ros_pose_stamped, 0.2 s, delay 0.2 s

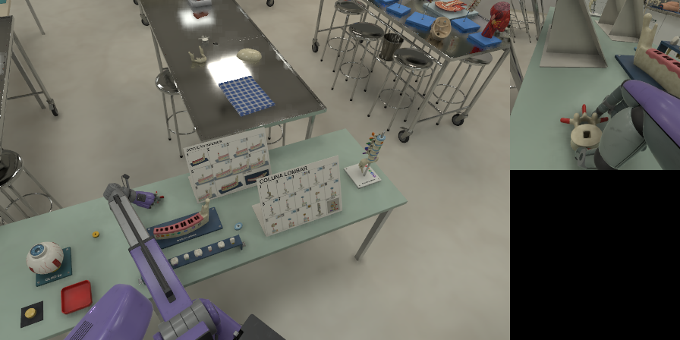R 703 -377 24, 21 -41 -89, -89 -45 0, 25, tips 15 14 122, 16 74 123, 7 32 76, -8 28 69, -16 30 59. Base. Camera -237 114 1390, 36 -53 -76, -81 -59 3
pose: {position: {x: 0.7033, y: -0.3771, z: 0.0245}, orientation: {x: 0.828, y: -0.507, z: 0.203, w: 0.125}}
gripper: {position: 0.0245}
thumb: {thumb_x: 0.0149, thumb_y: 0.0136, thumb_z: 0.1223}
index: {index_x: 0.0159, index_y: 0.0743, index_z: 0.1231}
middle: {middle_x: 0.0068, middle_y: 0.0320, middle_z: 0.0755}
ring: {ring_x: -0.0080, ring_y: 0.0284, ring_z: 0.0688}
little: {little_x: -0.0163, little_y: 0.0299, little_z: 0.0594}
base: {forward: 0.0000, left: 0.0000, turn_left: 0.000}

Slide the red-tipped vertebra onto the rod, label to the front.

pose: {position: {x: 0.6833, y: -0.3898, z: 0.0769}, orientation: {x: 0.851, y: -0.467, z: 0.208, w: 0.116}}
gripper: {position: 0.0093}
thumb: {thumb_x: 0.0162, thumb_y: 0.0338, thumb_z: 0.1180}
index: {index_x: 0.0182, index_y: 0.0512, index_z: 0.1186}
middle: {middle_x: 0.0068, middle_y: 0.0316, middle_z: 0.0726}
ring: {ring_x: -0.0080, ring_y: 0.0281, ring_z: 0.0652}
little: {little_x: -0.0164, little_y: 0.0309, little_z: 0.0580}
